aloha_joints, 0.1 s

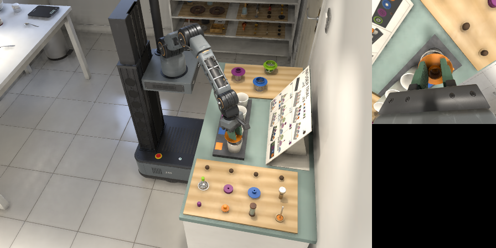R joints 50 47 75 5 44 -19, 462 -454 127, 21 -15 -97, -56 -83 1, 29. Torso joints 480. Base. Camera 541 -1440 1268, -20 65 -73, 97 22 -8
[0.866, 0.813, 1.306, 0.090, 0.767, -0.329, 0.31, 0.480, 0.000, 0.000, 0.000]

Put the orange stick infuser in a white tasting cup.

[0.866, 0.824, 1.316, 0.093, 0.746, -0.332, 0.25, 0.480, 0.000, 0.000, 0.000]
